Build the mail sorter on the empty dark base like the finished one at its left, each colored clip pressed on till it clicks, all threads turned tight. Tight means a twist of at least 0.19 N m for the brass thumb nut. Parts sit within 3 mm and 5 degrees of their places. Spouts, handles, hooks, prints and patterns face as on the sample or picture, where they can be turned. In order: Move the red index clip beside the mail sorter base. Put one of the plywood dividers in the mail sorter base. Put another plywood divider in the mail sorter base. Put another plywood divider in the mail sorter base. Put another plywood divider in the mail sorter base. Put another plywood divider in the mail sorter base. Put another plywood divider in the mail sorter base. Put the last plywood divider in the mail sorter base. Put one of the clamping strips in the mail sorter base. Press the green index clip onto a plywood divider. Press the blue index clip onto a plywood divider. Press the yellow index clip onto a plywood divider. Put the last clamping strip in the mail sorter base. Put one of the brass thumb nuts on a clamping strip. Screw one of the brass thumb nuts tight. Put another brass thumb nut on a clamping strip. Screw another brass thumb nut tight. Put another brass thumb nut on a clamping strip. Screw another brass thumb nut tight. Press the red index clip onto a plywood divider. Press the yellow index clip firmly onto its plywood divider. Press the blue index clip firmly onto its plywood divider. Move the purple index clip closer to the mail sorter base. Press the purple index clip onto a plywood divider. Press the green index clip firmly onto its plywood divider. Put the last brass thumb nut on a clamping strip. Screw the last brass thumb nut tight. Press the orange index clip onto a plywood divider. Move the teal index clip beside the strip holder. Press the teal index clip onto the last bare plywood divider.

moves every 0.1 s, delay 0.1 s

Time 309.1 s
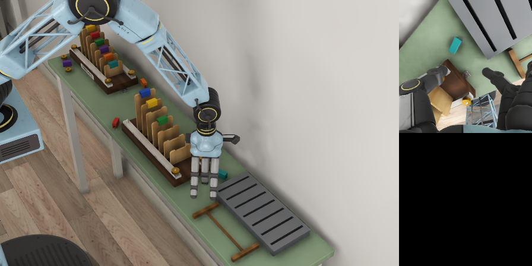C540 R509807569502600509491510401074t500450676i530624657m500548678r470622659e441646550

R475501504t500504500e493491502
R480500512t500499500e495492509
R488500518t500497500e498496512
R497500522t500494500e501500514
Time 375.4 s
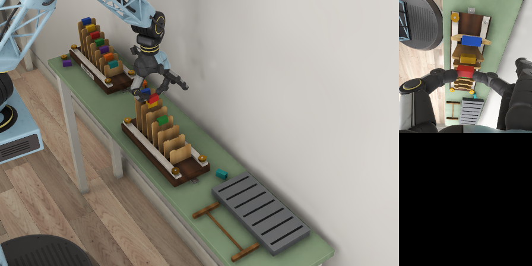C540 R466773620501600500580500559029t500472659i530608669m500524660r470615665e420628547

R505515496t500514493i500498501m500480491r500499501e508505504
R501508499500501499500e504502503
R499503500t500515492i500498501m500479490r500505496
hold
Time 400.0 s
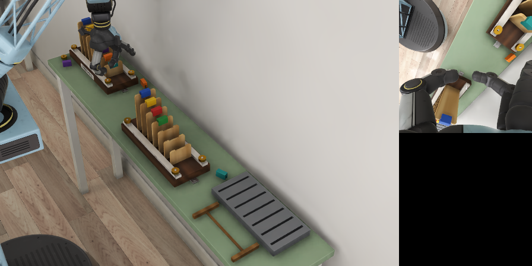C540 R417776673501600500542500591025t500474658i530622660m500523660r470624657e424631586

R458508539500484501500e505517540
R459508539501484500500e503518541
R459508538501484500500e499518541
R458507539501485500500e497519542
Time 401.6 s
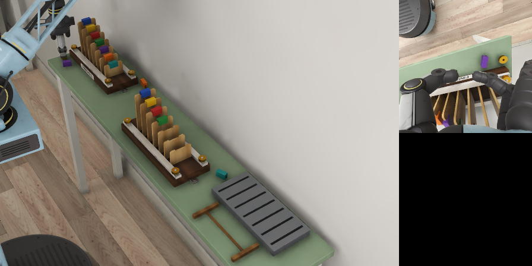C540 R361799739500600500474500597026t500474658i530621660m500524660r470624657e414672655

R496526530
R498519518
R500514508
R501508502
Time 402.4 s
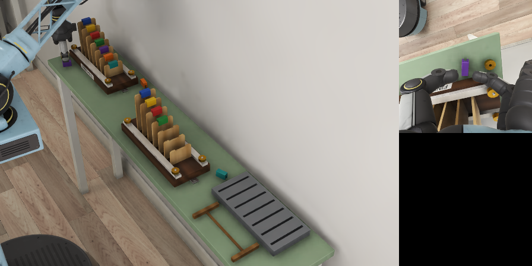C540 R358812752500600501474499597026t500474658i530621660m500524660r470624657e408685665

hold
R501506500
R501512500500499500500t500502500i500503497m500498500e502510503
R501515500t500505500m500495500e501511504
R501514500500499499500t500505500e500510504
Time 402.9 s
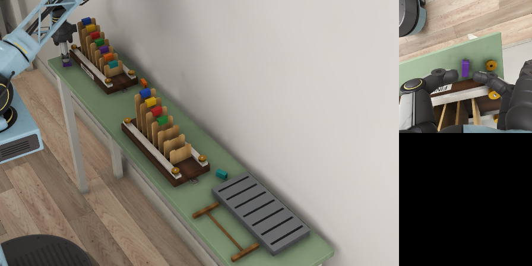C540 R358815752500600501474499596025t500475658i530621660m500523660r470624657e408688666

R500508500t500504500m500495500e499506503
Rt500503500m500495500e500503501
Rt500503500m500495500
Rt500503500m500495500
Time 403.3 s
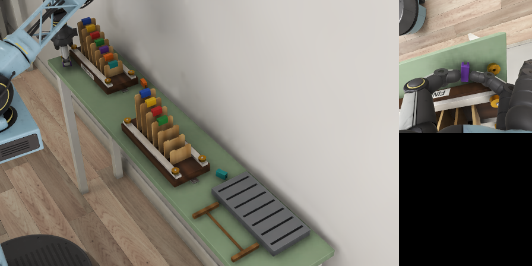C540 R359818752501600501473500596015t500479658i530620661m500518660r470624657e408689667

Rt500504500m500495500
Rt500503498m500494497r500499501
Rt500510493i500501499m500483489r500497503
Ri500498502r500494505
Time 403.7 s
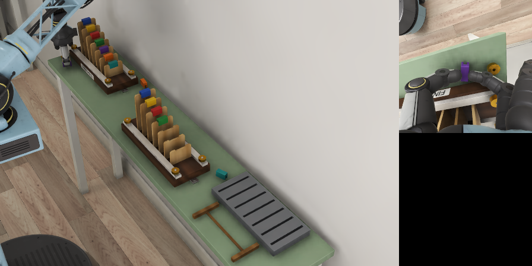C540 R359818752501600501473499596010t500481659i530620661m500515660r470624657e408689667

R500499500t500509495i500497502m500485492r500493506
R500494500i500498502m500486493r500492506
R499487499r500493505
R495481496500497500500i500496503r500493505
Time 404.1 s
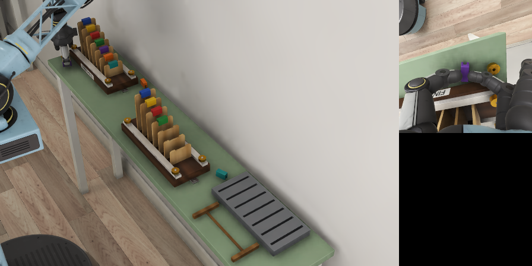C540 R359817752501600501473499596009t500481658i530617664m500514660r470617663e408689667

R491479491500494500500t500507496i500498502m500488493r500495504
R492482484500492500500t500505498i500499500m500491496r500497502
R498487477500492500500t500503499m500495498r500501500
R511493468499493500500i500502498r500504497e518484480
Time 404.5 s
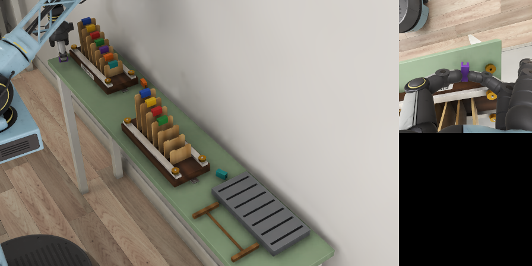C540 R356809748501600501465499594009t500481658i530614666m500514660r470610668e409680663

R522497460499494501500e526484474
R529499455499495501500r500504497e529483469
R530499453500495500500e528482467
R530500452499495500500
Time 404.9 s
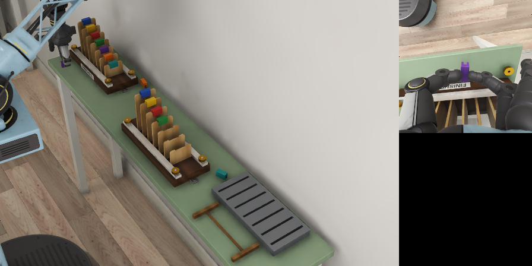C540 R363808734501600501458499591010t500481658i530616664m500514661r470615665e417675654

R530500452499495500500t500503498i500501499m500494497r500501499
R531500453499495500500e523483465
R530500453499495500500e523485464
R530500453499494500500e522486463
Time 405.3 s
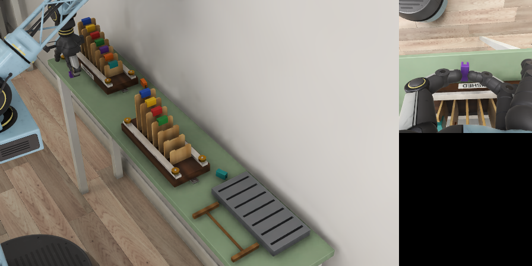C540 R377808712501600501450499587010t500481658i530617663m500514660r470617663e429666636

R530500453499495500500e519486462
R531501454499495500500e518487462
R533503455499496500500e517489462
R535505458e517491462
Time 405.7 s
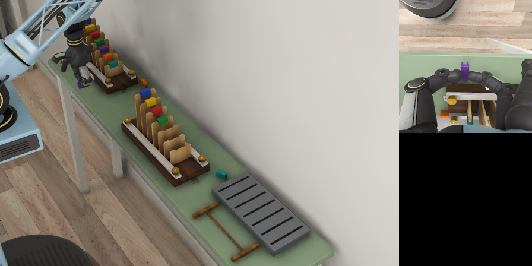C540 R389809693501600501444500583010t500481658i530617663m500514660r470617663e437660620

R536507459
R537509461
R536509465499500500500e514498467
R528511473e513503476
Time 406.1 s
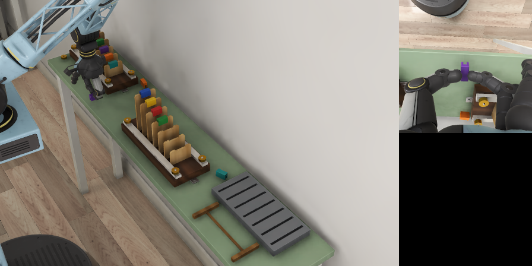C540 R402811678501600501443500582010t500481658i530617663m500514660r470617663e441658609

R519514482
R508514491
R502512498
R500508500
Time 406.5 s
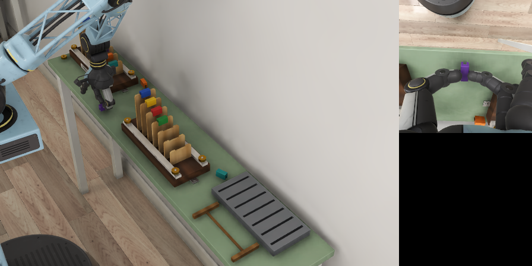C540 R411816670501600500443500582010t500481658i530617663m500514660r470617663e445660603

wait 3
Rt500502499m500496498
Rt500501500m500499500
Rt500499500m500501500
hold
Rt500499500m500501500
Rt500498500m500501500
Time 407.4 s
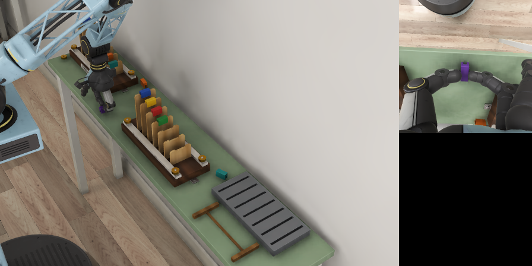C540 R411818670501600500443501582012t500480658i530617663m500515660r470617663e445661604

Rt500496500m500503500
Rt500493500i500502498m500508500r500503498
Rt500496500i500505496m500507500r500505496
Rt500499500i500506495m500504500r500506495
Ri500505496
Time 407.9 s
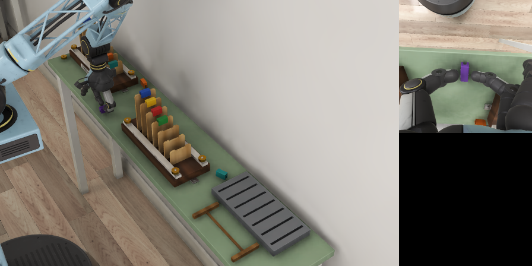C540 R411818670501600500443501582024t500475658i530621660m500522660r470621660e445661604

Ri500503497r500503497
R500499499t500499500m500501500
R500493499t500496500i500502499m500504500
R500485500500501500500t500493500i500501500m500508500r500501499
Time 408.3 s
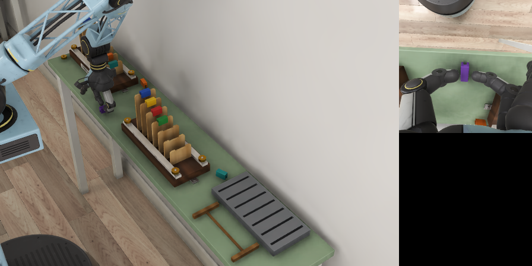C540 R411818670501600500443501582024t500475658i530624657m500523660r470624657e445661604

R500476500500505500500t500491500m500509500e494484487
R500471500500509500500i500499501e491480484
R500474500500513500500e490480487
R500481500500516500500e490483492
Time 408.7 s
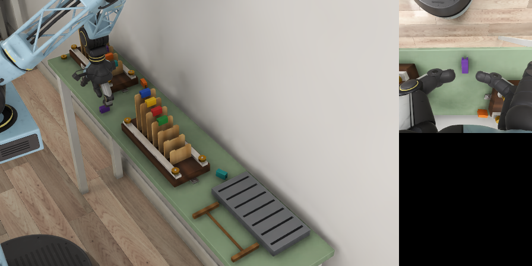C540 R411807670501600500452500588041t500467658i530625657m500532660r470624657e441653599

R500490501500519500500e492489498
R501496500500520500500
R500499500500520500500
R500500500500519500500
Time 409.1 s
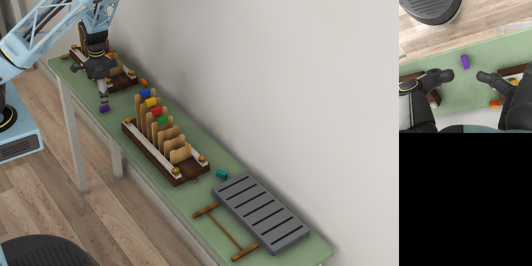C540 R411804670501600500478500598043t500466658i530625657m500532660r470624657e438649599

R500500500500519500500
R501500499500520500500e495495503
R500500500500520500500
R500500500500520500500
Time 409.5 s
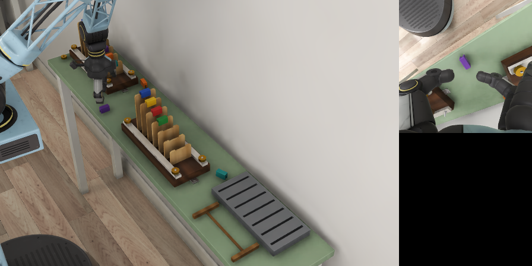C540 R411804670501600500507500600043t500466658i530625657m500532660r470624657e435646601

R500500500500519500500
R500499500501519500500
R501500499500519500500e494495503
R500499500500520500500
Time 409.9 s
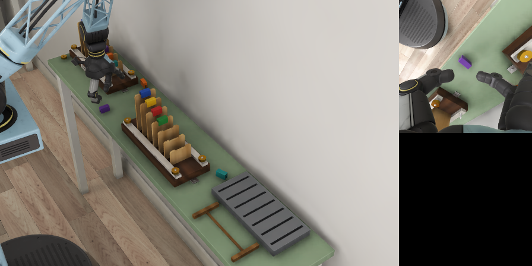C540 R411804670501600501534499594043t500466658i530625657m500532660r470624657e432644603

R500500500500520500500
R500499500500520500500
R500500499500519500500e494495504
R501500500500519500500
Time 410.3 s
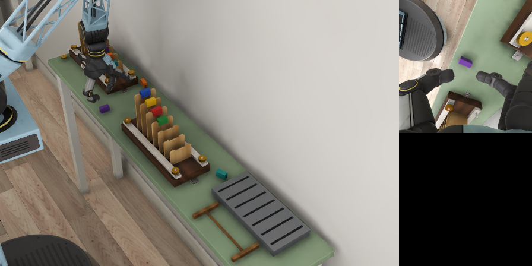C540 R411804670501600500559499581043t500466658i530625657m500532660r470624657e429641605

R501500500500519500500
R500501500500518500500
R500508499500516500500
R500515500500512500500e499506514
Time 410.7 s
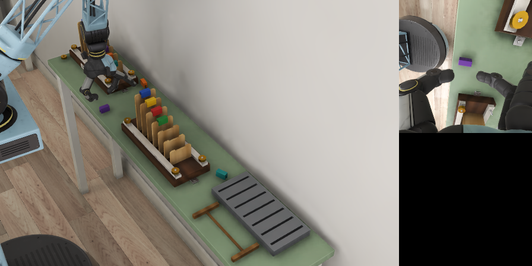C540 R411805670501600500578499563043t500466658i530625657m500532660r470624657e426640608

R500518500500507500500e502510514
R500516500500503499500e502509512
R500509500e500505508
Re500501503
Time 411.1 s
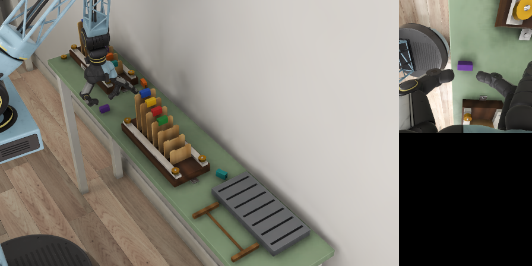C540 R411811670501600500582499558043t500466658i530625657m500532660r470624657e427643612

R500500500
hold
R500501500
R500506500
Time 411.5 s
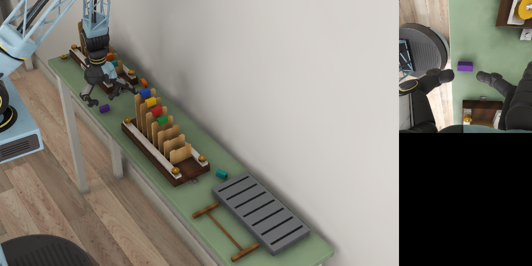C540 R411812670502600500582499558043t500466658i530625657m500532660r470624657e427644613

R500512499501500501500t500498500m500498500
R499516499t500502500m500495500
R500515499m500495500
R500509500t500503500m500495500
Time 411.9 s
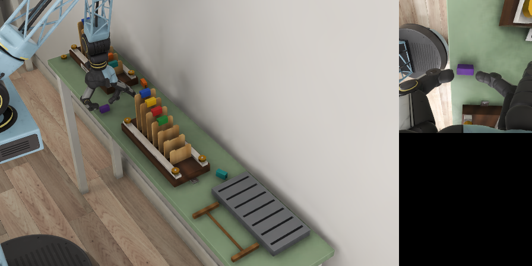C540 R411817670500600501582499558039t500466658i530625657m500528660r470624657e428647617

Rt500506500m500495500
Rm500495500
Rt500505500m500495500
Rt500502499i500499501m500493497r500499501
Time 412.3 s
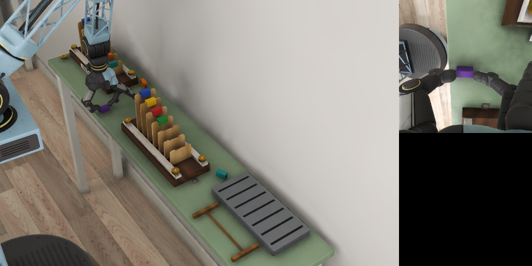C540 R411818670501600501582499558032t500470658i530625657m500525661r470624657e428647617

Rt500510495i500496503m500481490r500497503
Rt500515492i500493506m500474484r500494505
Rt500513493i500492507m500479488r500492506
Rt500512494i500492506m500481491r500492506
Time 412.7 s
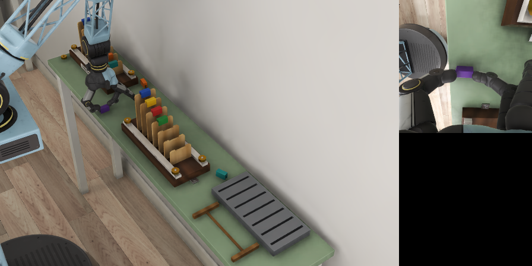C540 R411818670501600501582499558029t500471658i530620661m500523660r470621660e428647617

R500495500i500493505r500493505
R500488499i500496503r500495504
R504481497t500512494i500495503r500495504
R509475494t500513493m500480490r500495504
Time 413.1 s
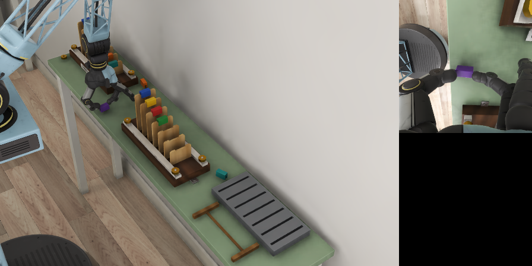C540 R411815669501600501582499558029t500471658i530613667m500523660r470613666e427646616

R517468490r500494504e503483462
R523464486t500514493i500496502m500479489r500494504
R527460483i500495503m500478489r500495503
R527459483
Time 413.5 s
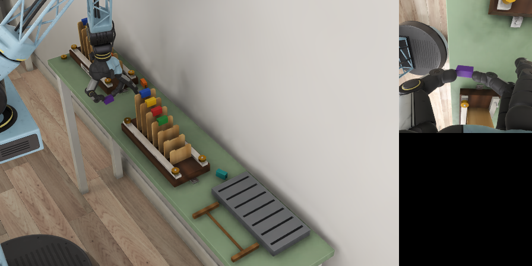C540 R420800664501600501582498558029t500471659i530606670m500523660r470606671e427636597

R527458483t500516492i500497502m500477488r500497501e494481452
R527458482e492483454
R528459481t500517491i500498501m500476487r500498501e489484456
R528461480e487485460
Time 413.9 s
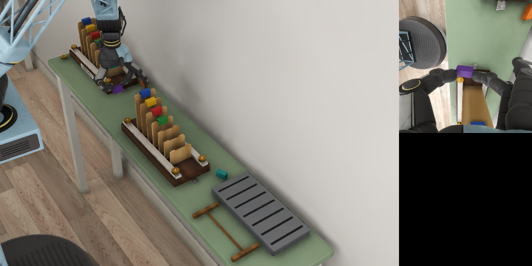C540 R431783657501600501582498558028t500471659i530603672m500522660r470602672e422628578

R529466475t500518490i500497501m500475486r500498501e487487461
R530471469e486488462
R530476463i500497501m500474485r500497502e486490463
R530478461e486492465
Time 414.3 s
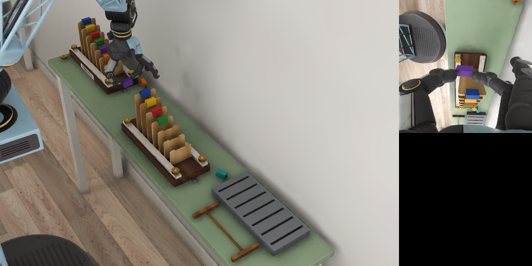C540 R441771646501600501582499558028t500471659i530600673m500523660r470601673e418624566

R530481459t500519489i500498501m500472485r500497501e487494466
R532484459499501500500e489496468
R535493457t500520488i500498501m500471483r500498501e496501471
R536505457e505507474
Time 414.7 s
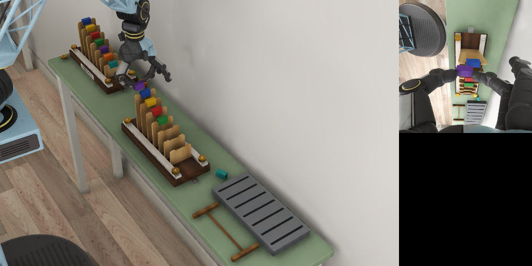C540 R456764627501600500582499557028t500471659i530598674m500522660r470597675e412621549

R536519460t500521488i500497501m500470482r500498501e515514478
R534527465e521518483
R530533470e524521486
R528533473
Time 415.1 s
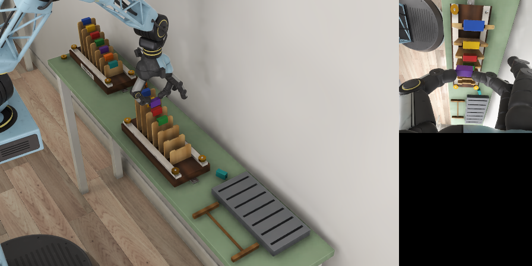C540 R470773612500600500582500557028t500471659i530595675m500522660r470595676e420629540

R524529477
R518524482
R510518491
R504514496
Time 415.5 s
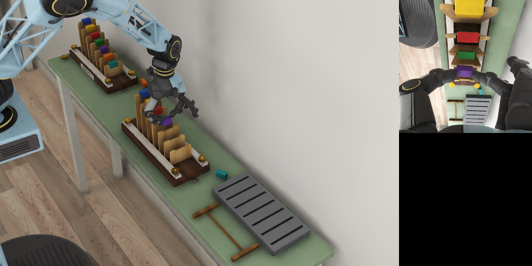C540 R477783605500600500582500557028t500471659i530595675m500522660r470595676e426634537

R501507499
R500503500
hold
hold
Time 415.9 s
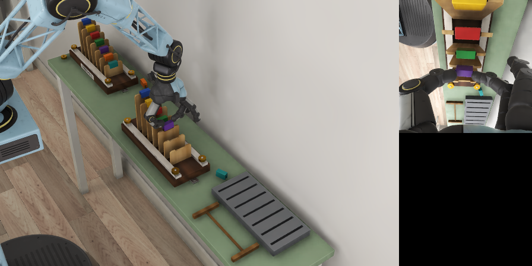C540 R478786604501600500582499557028t500471659i530595675m500522660r470595676e428636538

R500502501500499500500
R500504502
R501506502500499500500
R500508501
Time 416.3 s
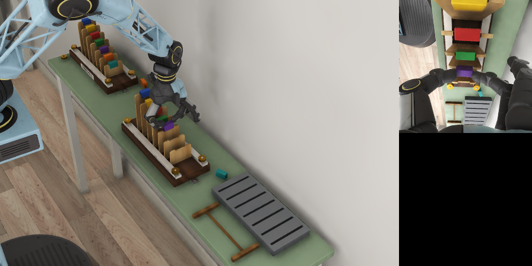C540 R478787605501600500582499558028t500471659i530595675m500522660r470595676e429637539

R500508499e506506498
R500508499
hold
hold
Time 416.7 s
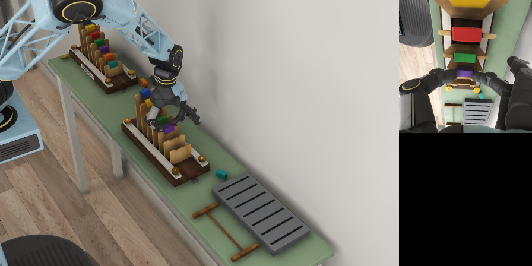C540 R478790605501600500581500558028t500471659i530595675m500522660r470595676e431639538

R499500501
hold
R500501500
R500504500
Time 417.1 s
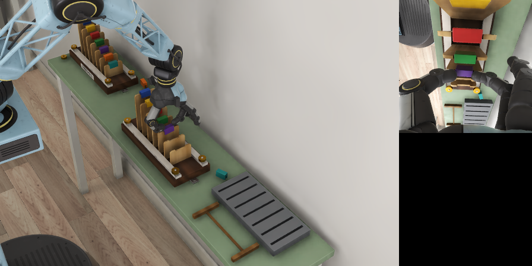C540 R478790605501600500581499558028t500471659i530595675m500522660r470595676e431639539

R500508500
R500511500
R500514500
R500514500t500520490i500499501m500469480r500499501
